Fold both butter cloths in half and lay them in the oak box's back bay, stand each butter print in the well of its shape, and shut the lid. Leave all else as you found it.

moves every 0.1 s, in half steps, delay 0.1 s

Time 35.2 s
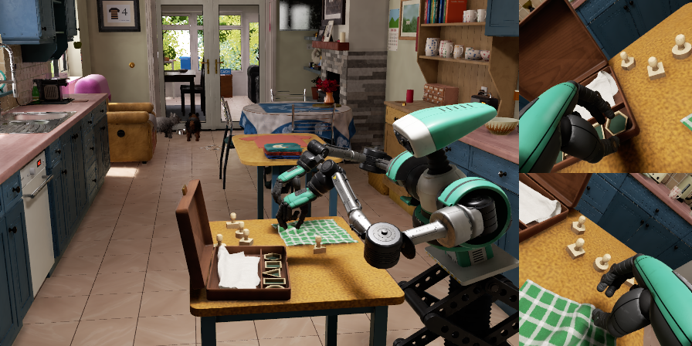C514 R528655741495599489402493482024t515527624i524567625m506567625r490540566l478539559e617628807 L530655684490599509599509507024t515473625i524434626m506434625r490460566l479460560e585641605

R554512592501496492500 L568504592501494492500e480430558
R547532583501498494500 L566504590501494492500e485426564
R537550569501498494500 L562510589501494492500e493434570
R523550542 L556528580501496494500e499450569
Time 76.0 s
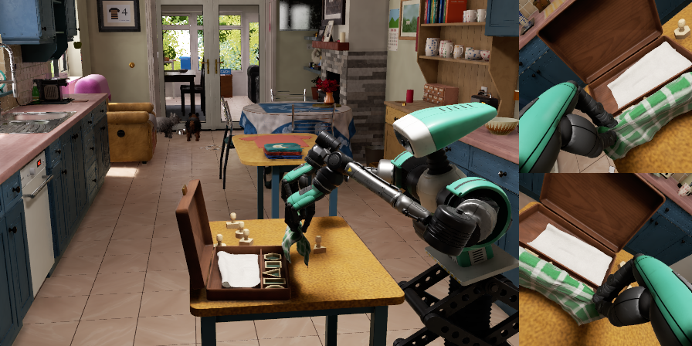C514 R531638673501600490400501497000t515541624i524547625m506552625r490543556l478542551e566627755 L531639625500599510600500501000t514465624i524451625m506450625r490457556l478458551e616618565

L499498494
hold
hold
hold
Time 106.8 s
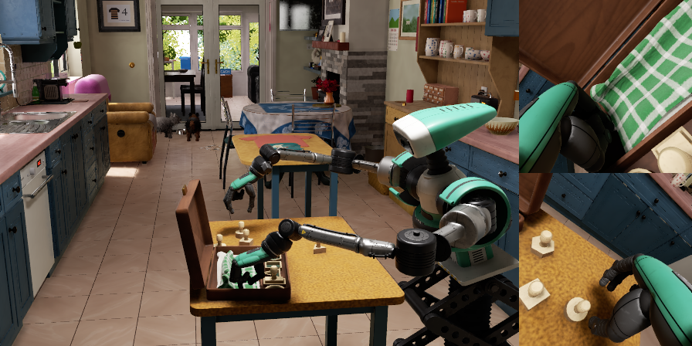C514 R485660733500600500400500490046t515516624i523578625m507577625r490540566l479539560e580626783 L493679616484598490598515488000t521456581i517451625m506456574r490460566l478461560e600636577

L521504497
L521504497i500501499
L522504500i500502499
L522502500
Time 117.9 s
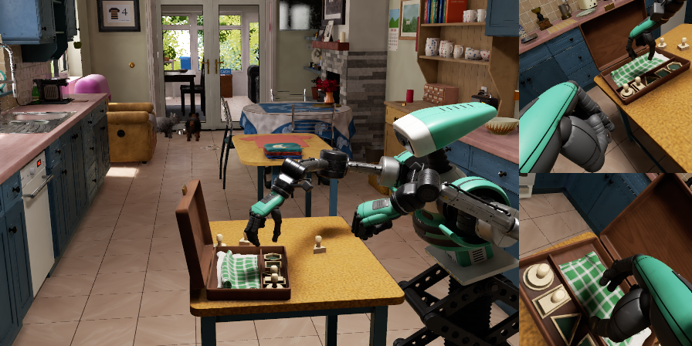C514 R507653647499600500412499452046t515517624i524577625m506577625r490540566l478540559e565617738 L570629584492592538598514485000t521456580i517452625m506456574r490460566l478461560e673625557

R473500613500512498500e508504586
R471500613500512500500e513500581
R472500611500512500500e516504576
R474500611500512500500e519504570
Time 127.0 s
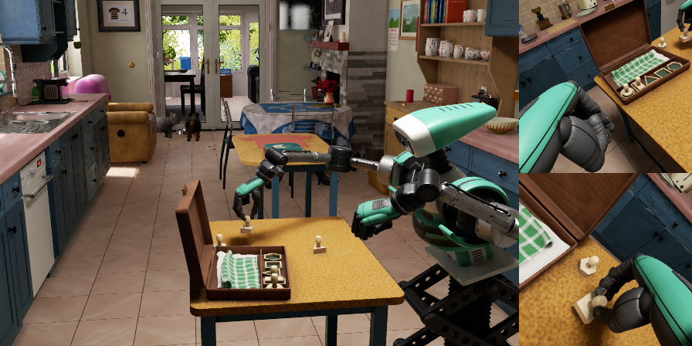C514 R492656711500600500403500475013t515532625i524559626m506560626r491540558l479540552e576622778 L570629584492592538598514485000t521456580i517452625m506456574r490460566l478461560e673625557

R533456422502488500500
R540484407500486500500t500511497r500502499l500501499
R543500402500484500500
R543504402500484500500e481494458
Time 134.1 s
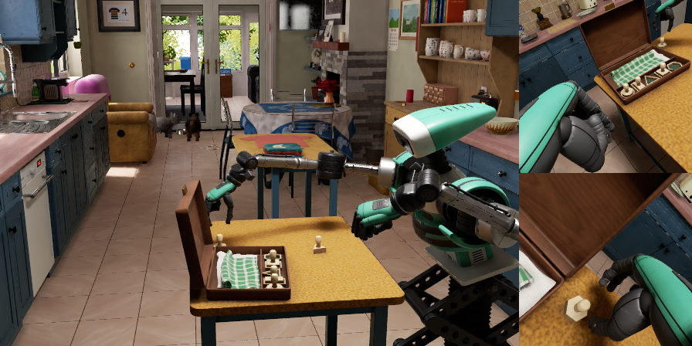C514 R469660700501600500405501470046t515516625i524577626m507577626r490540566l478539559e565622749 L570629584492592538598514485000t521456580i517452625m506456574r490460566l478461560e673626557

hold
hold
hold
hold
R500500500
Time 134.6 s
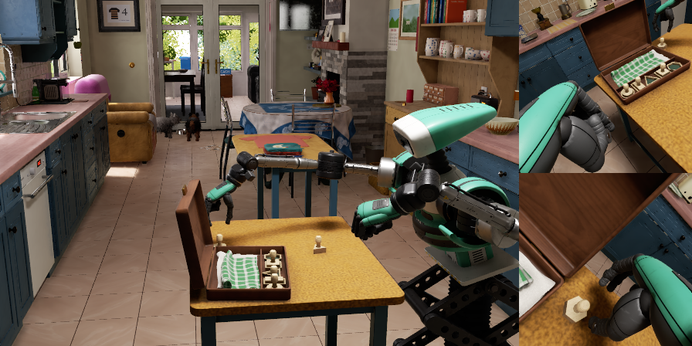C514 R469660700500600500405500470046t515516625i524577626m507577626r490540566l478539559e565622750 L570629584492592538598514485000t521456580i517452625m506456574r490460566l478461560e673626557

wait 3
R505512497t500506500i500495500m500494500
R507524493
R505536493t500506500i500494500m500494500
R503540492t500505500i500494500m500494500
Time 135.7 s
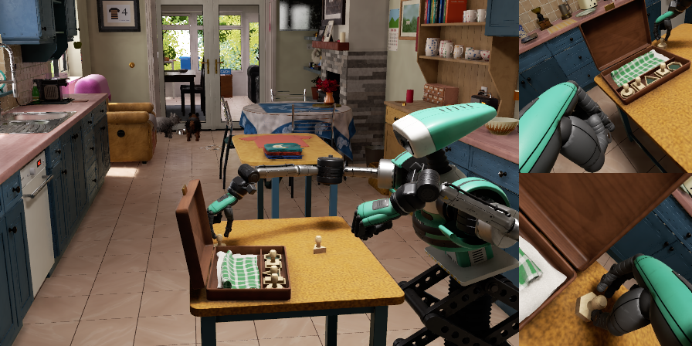C514 R470671698500600500405500470021t515528625i524565626m507564626r490540566l478539559e565627752 L570629584492592538598514485000t521456580i517452625m506456574r490460566l478461560e673626557

R500500500t500506500i500494500m500494500
Rt500506500i500494500m500494500
Rt499501499i500493499m500499499
Rt500507498i499497499m499496498
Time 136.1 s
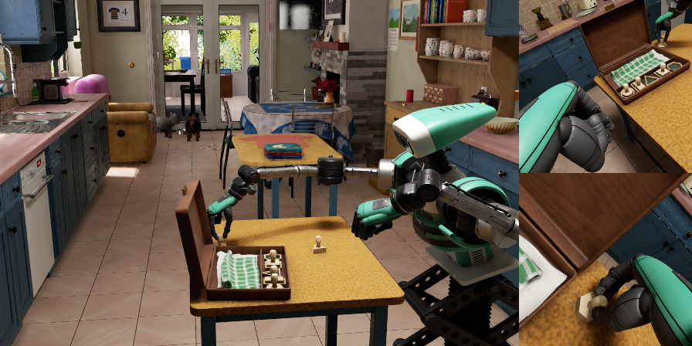C514 R470671698500600500405500470014t515530626i524559626m507560627r490540566l478539559e565627751 L570629584492592538598514485000t521456580i517452625m506456574r490460566l478461560e673626557

Rt501514496i499496498m499494497r500500497l500500498
Rl501500497
Rr500500497
Rt501512496i499495498r500500497l501501497
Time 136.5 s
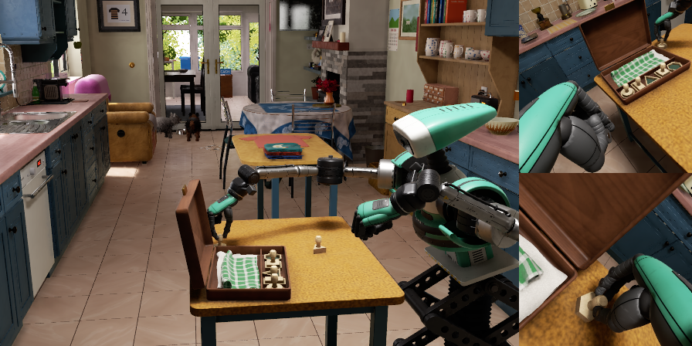C514 R470671698500600500405500470013t515532625i524559626m506560626r490540563l479539557e565627751 L570629584492592538598514485000t521456580i517452625m506456574r490460566l478461560e673626557

Rr500500497
hold
R502496500t501511497r500500497l500500498
R502482500
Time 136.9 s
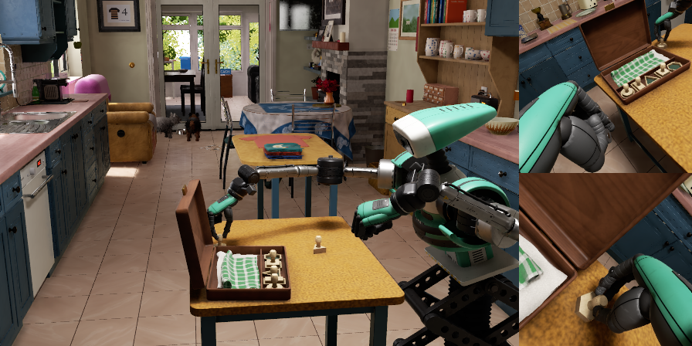C514 R470671698500600500405500470013t515532624i524559625m506560626r490540560l479540554e565627752 L570629584492592538598514485000t521456580i517452625m506456574r490460566l478461560e673626557

R500462500
R502430498r500501498l500501498
R509406495498500500500e501454492
R535408483498502500500
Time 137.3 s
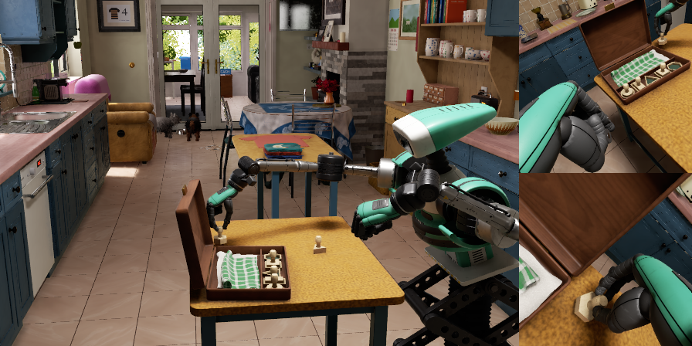C514 R470660698500600500405500470013t515532625i524559625m506560626r491540557l479541552e565624751 L570629584492592538598514485000t521456580i517452625m506456574r490460566l478461560e673626557

R564430468500504500500m500494497r499501499l500501499
R584464457500506498500
R595490451500508498500t501514496i498494498m500493497r499502499
R602504448500508498500t501515496i498493498m500492497
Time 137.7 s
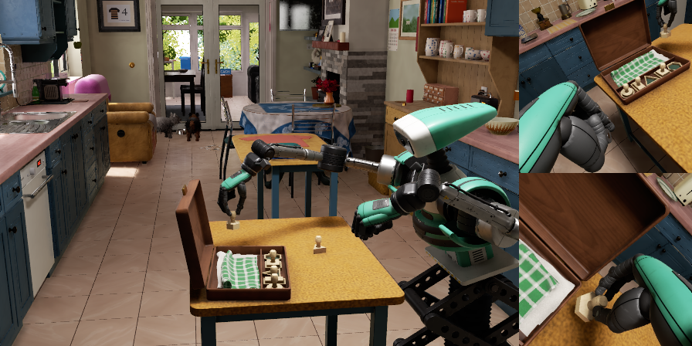C514 R486649690500600500403500474013t516532625i524559625m506560626r490542556l478542551e568617758 L570629584492592538598514485000t521456580i517452625m506456574r490460566l478461560e673625557

R604504446500508498500t501516495e510490524
R602504448500508498500e506486511
R593504452500508498500e504486503
R573502461i499492497
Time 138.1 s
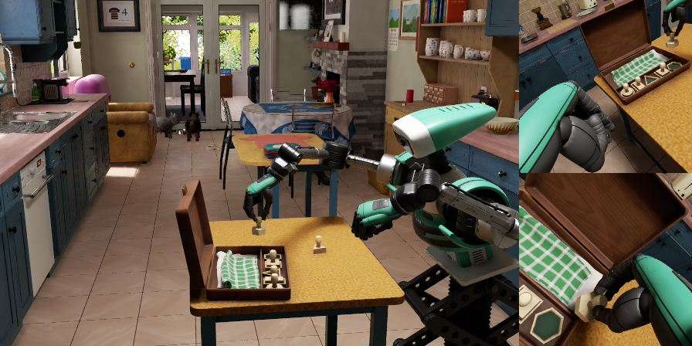C514 R507649679499600500402499480012t516532625i523560626m506560626r490543556l478542551e569615761 L570629584492592538598514485000t521456580i517452625m506456574r490460566l478461560e673626557

R549502474500502498500
R524500488
Rt500511497i499495498m500494497
R500500500
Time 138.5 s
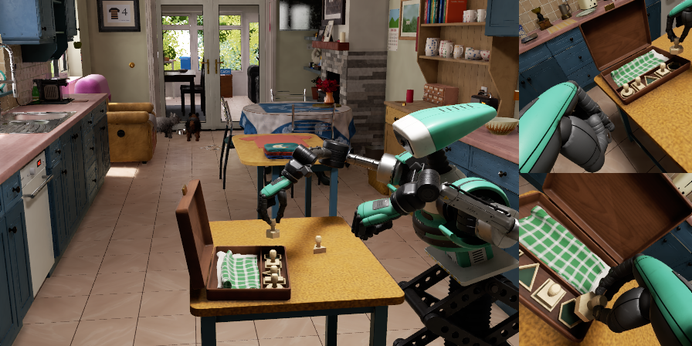C514 R514649676500600500402500481012t516532625i524559625m507560626r490543556l478542551e569614761 L570629584492592538598514485000t521456580i517452625m506456574r490460566l478461560e673626557

hold
R500502500
R500512502
R498524502500498500500
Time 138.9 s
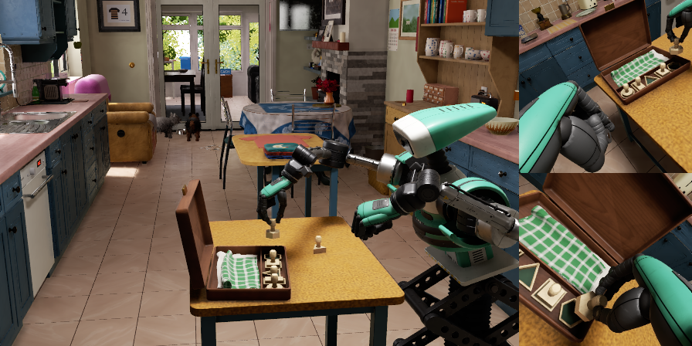C514 R514650676500600500402500481013t516532625i524559625m507560626r490543556l478542551e569614761 L570629584492592538598514485000t521456580i517452625m506456574r490460566l478461560e673626557

R497540504500496500500
R497554504500496500500
R498560502
R500556500500498500500e499518504
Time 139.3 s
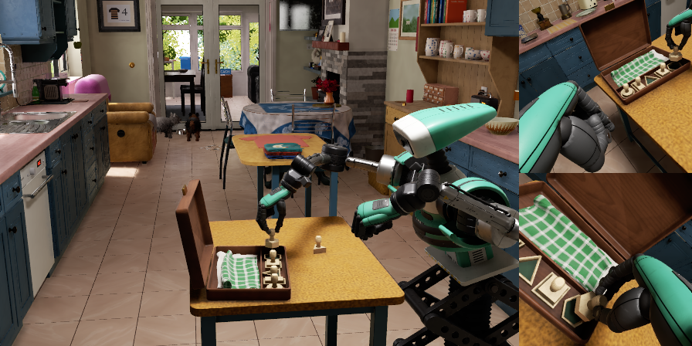C514 R513659677500600500402500479013t516532625i524559625m507560626r490543556l478542551e569618762 L570629584492592538598514485000t521456580i517452625m506456574r490460566l478461560e673626557

R500546500
R500532500
R500522500
R500516502
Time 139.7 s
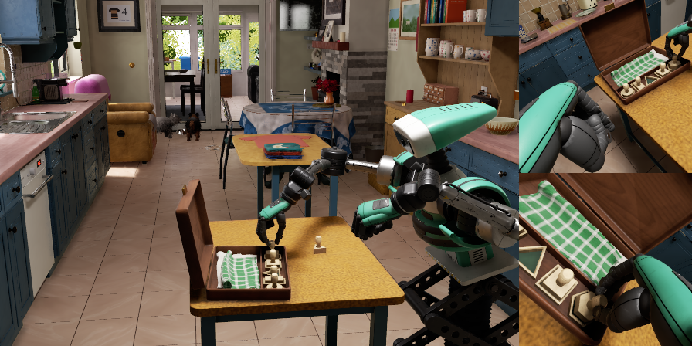C514 R513668676500600500403500478013t516532625i524559625m507560626r490543556l478542551e569621763 L570629584492592538598514485000t521456580i517452625m506456574r490460566l478461560e673625557

R500508500
R500504502t501513496
Rt501514495i499493498m499493497
Rt501516495m499492497
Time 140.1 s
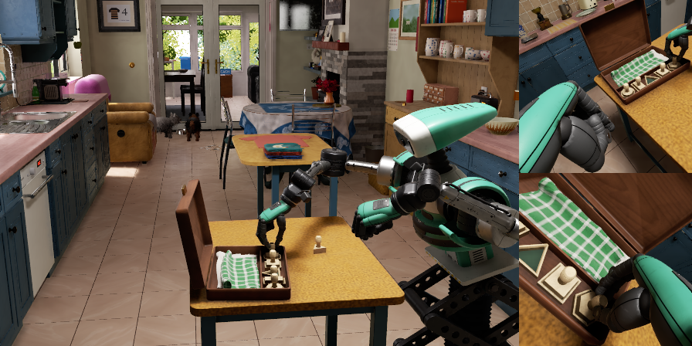C514 R513669676500600500403500478013t516532625i524559625m507560625r490543556l478542551e569622763 L570629584492592538598514485000t521456580i517452625m506456574r490460566l478461560e673625557

Rt501512497i499495499m499494498
Rt500504499i499498499m500498499
Rt500499500i500501500m501501500
Rt500499500i500502500m501501500
Rt500498500i500502500m500502500
Rt500498500i500503500m500503500
Rt500495500i500506500m500507500r500499501l500499501
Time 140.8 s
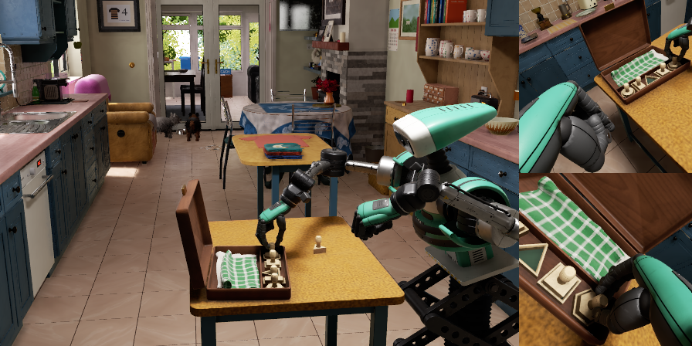C514 R513670677500600500402500478017t515529625i524562625m507562625r490543556l478542551e569623763 L570629584492592538598514485000t521456580i517452625m506456574r490460566l478461560e673625557

Rt500490500i500511500m500511500r500497503l500500503
Rt500488500i500513500m500513500r500498506l500499504
Rr500499504l501498506
Rr500500503
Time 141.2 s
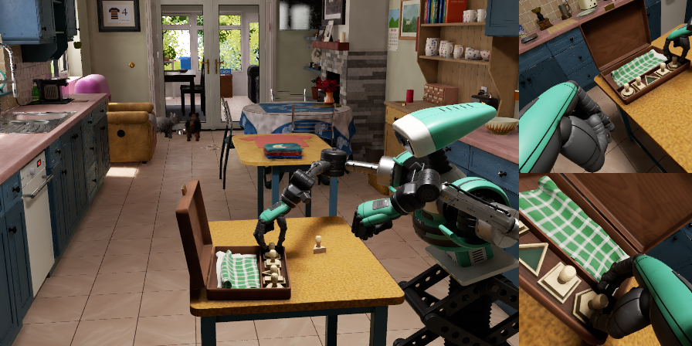C514 R513670677500600500402500478040t515519625i524574625m507575625r490540560l478541554e569623763 L570629584492592538598514485000t521456580i517452625m506456574r490460566l478461560e673625557

Ri499502500m499501500r500500502l500500502
Rr500500502l500500502
Rr500500502
Rr500500502
Rr500500502
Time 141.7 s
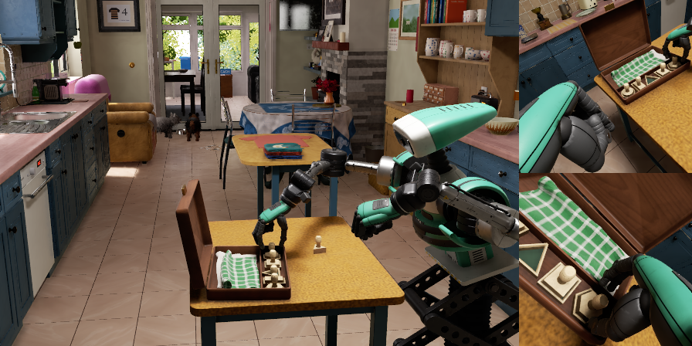C514 R513670677500600500402500478046t515516625i523577625m506577625r490540564l478540559e569623763 L570629584492592538598514485000t521456580i517452625m506456574r490460566l478461560e673625557

R500496500r500500502l501499501
R500484500
R502466500
R504440501
R512426504500496502500e507470507
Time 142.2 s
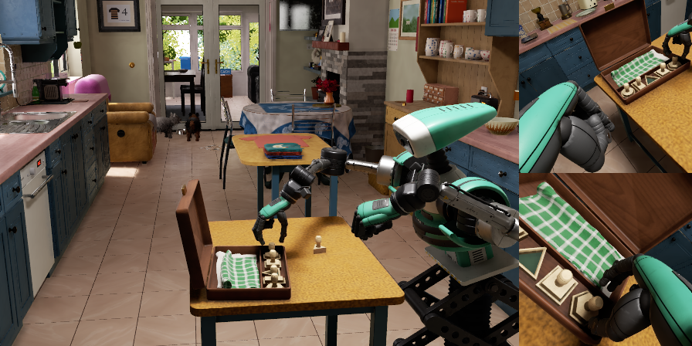C514 R513663677500600500402500478046t515516625i523577625m506577625r490540566l479539560e569620763 L570629584492592538598514485000t521456580i517452625m506456574r490460566l478461560e673625557

R538436518502484502500e517472531
R565462535502472500500e530488562
R582484546500466500500e540504578
R587496549500464500500e546512578
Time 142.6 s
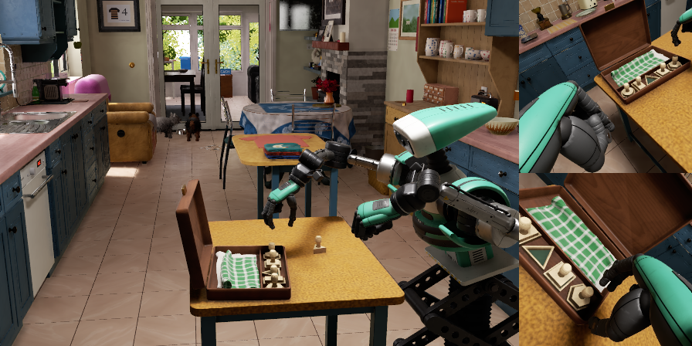C514 R522654681499600500406499465046t515516625i523577625m506577625r490540566l479539560e572617769 L570629584492592538598514485000t521456580i517452625m506456574r490460566l478461560e673625557

R589502549500462498500e552516577
R590504547500462498500e559512575
R588512547500464498500
R580520544500466498500
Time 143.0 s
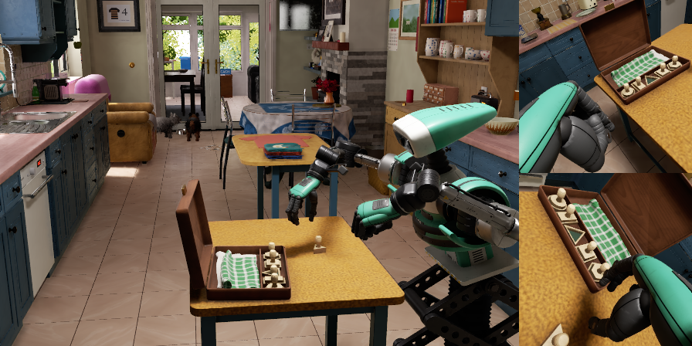C514 R541654691499600500419499441046t515516625i523577625m506577625r490540566l479539560e583619786 L570629584492592538598514485000t521456580i517452625m506456574r490460566l478461560e673625557

R556528529500476498500
R530530515500488498500
R509520506
R502508500500498498500
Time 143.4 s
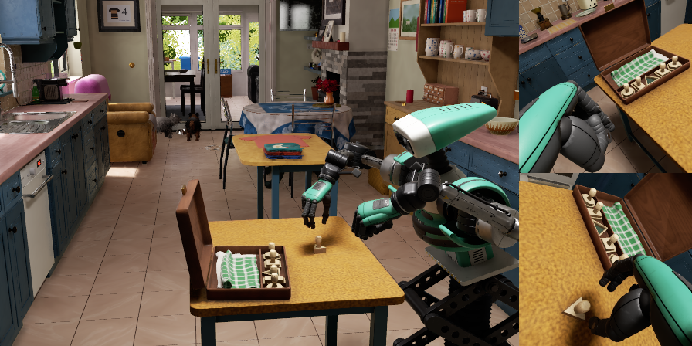C514 R551659697499600500428500430046t515516625i523577625m506577625r490540566l479539560e593623795 L570629584492592538598514485000t521456580i517452625m506456574r490460566l478461560e673626557

hold
hold
R504510501t500503500i500497500m500497500
R506522499t500506500i500495500m500495500
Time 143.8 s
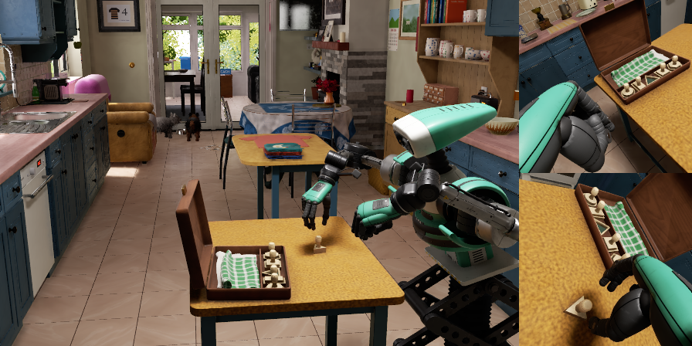C514 R551660697500600500429500430046t515516625i523577625m506577625r490540566l479539560e593623795 L570629584492592538598514485000t521456580i517452625m506456574r490460566l478461560e673626557

R507536497m500495500
R505542497t500505500i500495500m500495500
R502538498t500505500i500495500m500495500
R502528500t500505500i500495500m500495500
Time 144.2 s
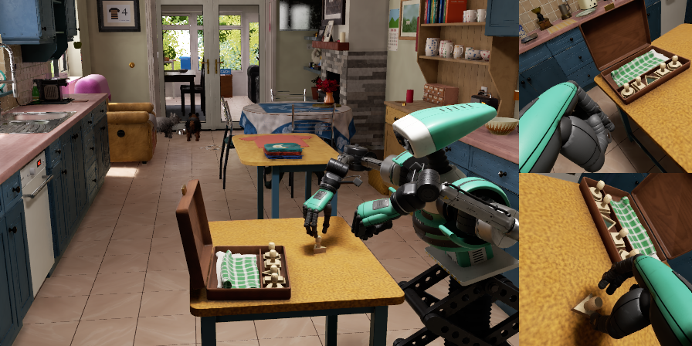C514 R552668696500600500429500430034t515522625i523571625m506571625r490540566l479539560e594626796 L570629584492592538598514485000t521456580i517452625m506456574r490460566l478461560e673626557

R502516500t500505500i500495500m500495500
Rt500505500i500495500m500495500
Rt500505500i500495500m500495500
Rt499505500i500495500m500495500
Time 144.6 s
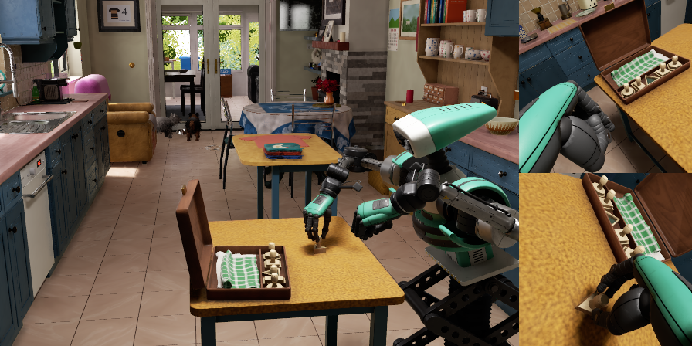C514 R552671696500600500429500430020t516529625i523564625m506563626r490540566l479539560e594627796 L570629584492592538598514485000t521456580i517452625m506456574r490460566l478461560e673626557

Rt499505500i500495500m500495500
Ri500495500m500499500
Rt500500499i500495500
Rt500506498i500498499m500496498l500500499
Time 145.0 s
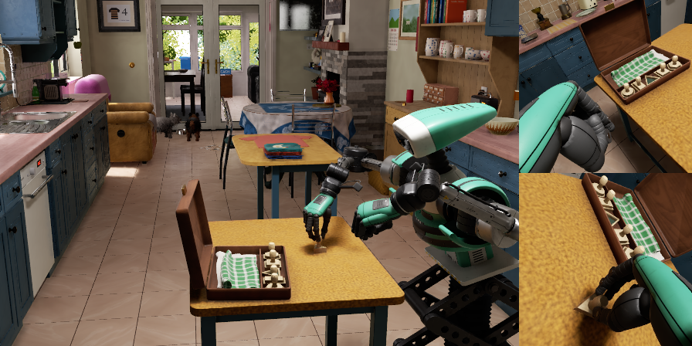C514 R552671696500600500429500430015t515531625i524559626m506562626r490540566l479539560e594627796 L570629584492592538598514485000t521456580i517452625m506456574r490460566l478461560e673626557

Rt501512496i499497498m500493497r500501498l500500498
Rt501514496i499497498r500500497l501500497
Rt501513497i499496499r500500497
Ri499495499r500500497l501501497
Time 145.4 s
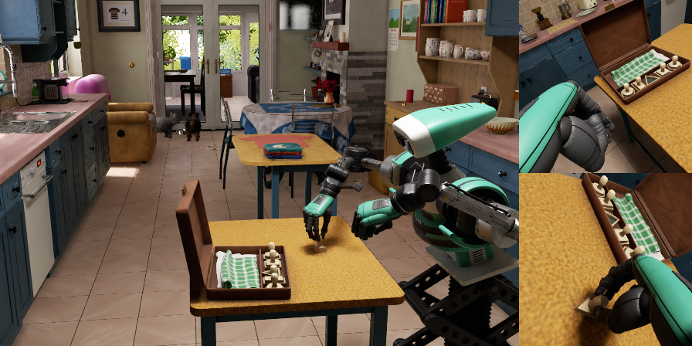C514 R552671696500600500429500430013t515532624i524560625m506561626r490540563l479539557e594627796 L570629584492592538598514485000t521456580i517452625m506456574r490460566l478461560e673626557

R500496500r500500497
R500482500i499494498r500500497l500500498
R500464500m500493497r500500497l500500498
R500434500t501513496l500500498
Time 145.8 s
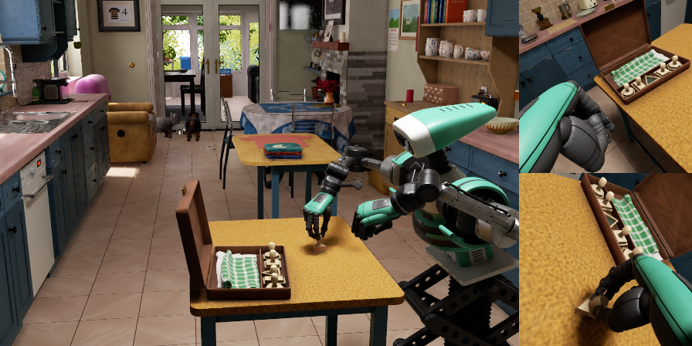C514 R552667696500600500429500430013t515532625i524559625m506561626r490540560l479539555e594626796 L570629584492592538598514485000t521456580i517452625m506456574r490460566l478461560e673626557

R497410495498502500500r500501497l500501498e490468488
R482412473498512500500t501514496l500501498e467456468
R464430449500524500500e441458442
R451462431500532500500i499494498m499492497r500501499l500501499e428468421
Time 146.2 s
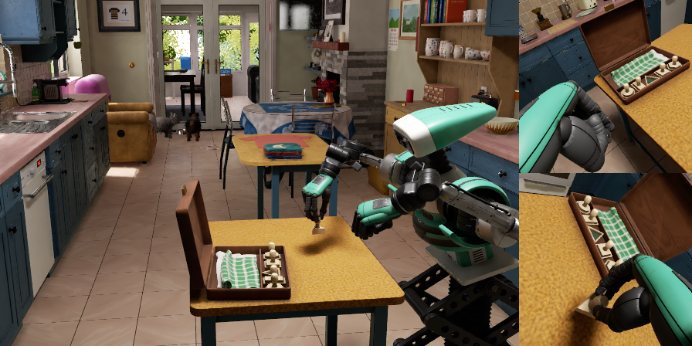C514 R550652693500600499425500434013t515533625i524559625m506561626r490541557l478540552e591620793 L570629584492592538598514485000t521456580i517452625m506456574r490460566l478461560e673625557

R444486422500536500500t502515496l500501499e429474411
R442500422500538500500t502515495i499493498r500501499e436478406
R440500419500538500500r500501499e445478402
R442504420500538500500e453480393
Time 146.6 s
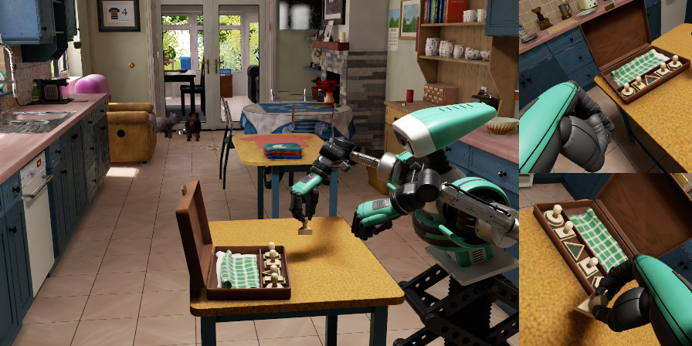C514 R536649675501600500409501459012t516533625i524560626m506561626r490542556l478541551e573613769 L570629584492592538598514485000t521456580i517452625m506456574r490460566l478461560e673626557

R440502419500538502500e463482393
R440504421500538502500e471486390
R440502421500538502500
R442502422500538502500
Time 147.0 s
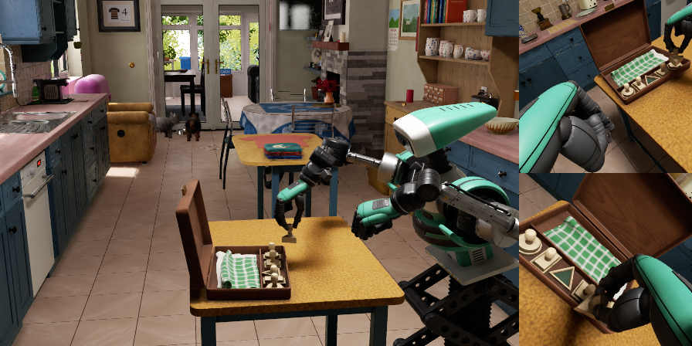C514 R524649658501600500401501486012t516533624i524560626m505561626r490542556l478541551e567610746 L570629584492592538598514485000t521456580i517452625m506456574r490460566l478461560e673625557

R445502426500536502500
R458504445500528502500
R473502465500518502500t500514496i498492497r499501500
R486500486498508502500
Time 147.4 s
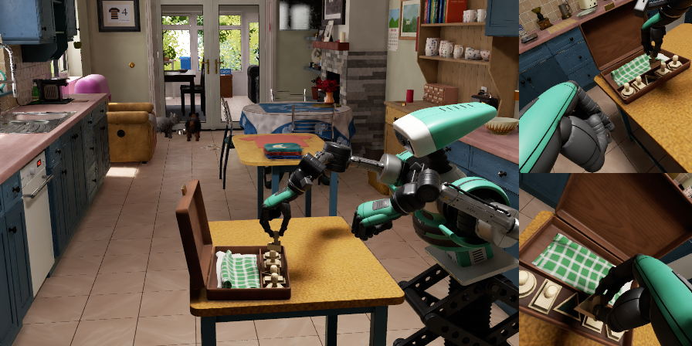C514 R515649645500600500400500506012t516533624i524560626m505561626r490542556l478541551e567610726 L570629584492592538598514485000t521456580i517452625m506456574r490460566l478461560e673625557

hold
hold
R500500500
R500502498
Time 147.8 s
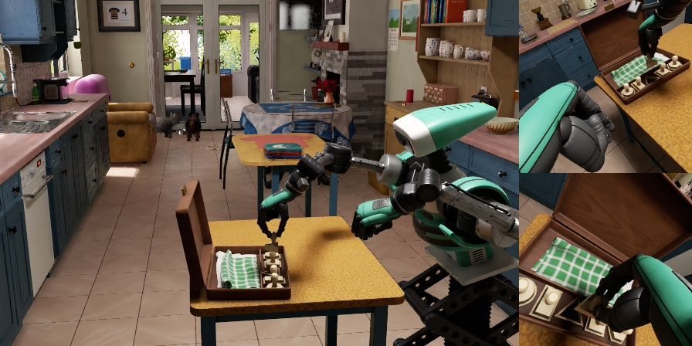C514 R514649645500600499400500507012t515533625i523559625m505560626r490543556l478541551e567610725 L570629584492592538598514485000t521456580i517452625m506456574r490460566l478461560e673625557

R500512500500498500500
R498524502500496500500
R498542502502494500500
R498556502502492500500e493518505
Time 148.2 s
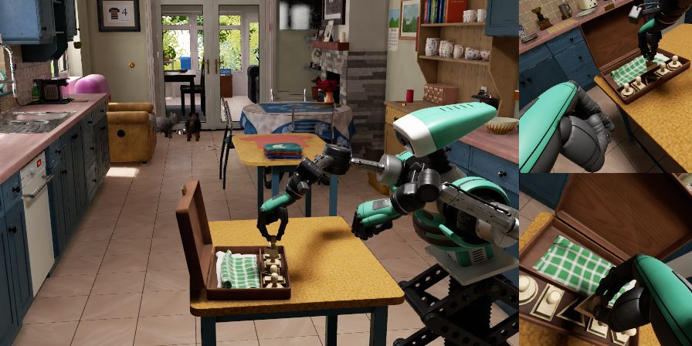C514 R514654645500600500400500504012t515533625i523559625m505560626r490543556l478541551e566613726 L570629584492592538598514485000t521456580i517452625m506456574r490460566l478461560e673625557

R498560500
R500556500
R500544500
R500532502
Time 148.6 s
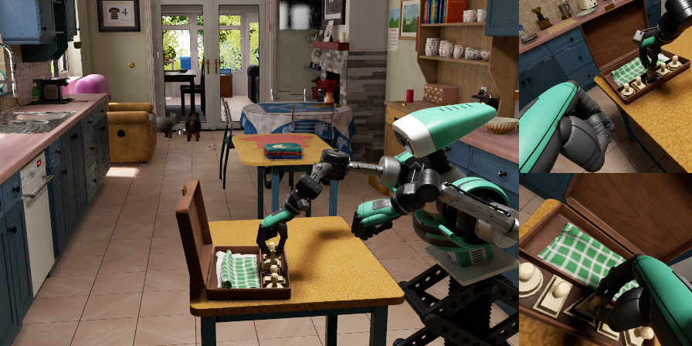C514 R514666645500600500400500502012t515533625i523559625m505560626r490543556l478541551e565617727 L570629584492592538598514485000t521456580i517452625m506456574r490460566l478461560e673625557

R500522502
R500516500
R500508500
hold
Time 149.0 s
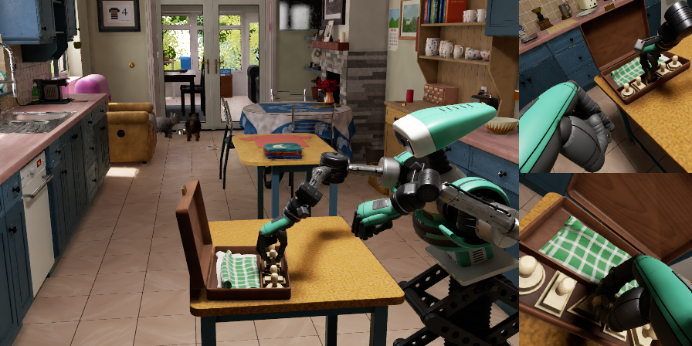C514 R514669645500600500400500502012t515532625i523559625m505560626r490543556l478541551e565619727 L570629584492592538598514485000t521456580i517452625m506456574r490460566l478461560e673625557

hold
hold
Lt500500507i499491502m500500504
Lt498508529i500474505m499495523
Lt496533542i502456502m498472543
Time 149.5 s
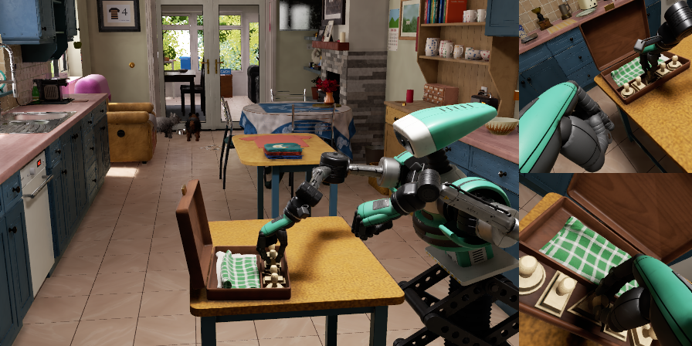C514 R514669645500600500400500502012t515532625i523559625m505560626r490543556l478541551e565619727 L570629584492592538598514485000t521456591i516442627m507457582r490460566l478461560e673625557

Lt495551533i504456498m498449543l501500500
Lt496545515i506470496m498450526
Rt500515495i499493498 Lt498527500i505484496m503464507
Lt499511498m503482500
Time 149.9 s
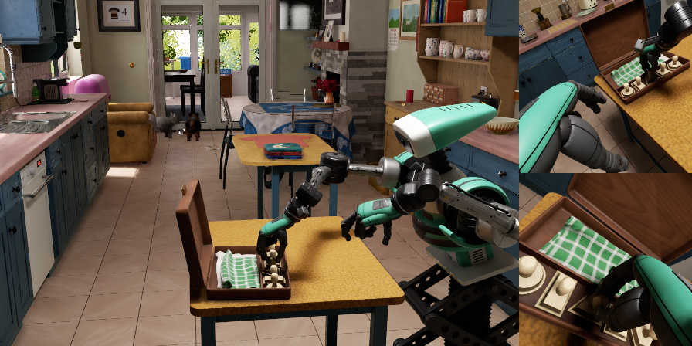C514 R514669645500600500400500502012t515533625i523559625m505560626r490543556l478541551e565619727 L570629584492592538598514485093t515507624i522397625m504402626r490460566l479461560e673625557

Lt500505499m502492500
hold
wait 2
Rt500508498i499496499m500496499 Lt500495502i500510502m500505500
Rt500501500i500499500m500499500 Lt500490502i500515502m500510500
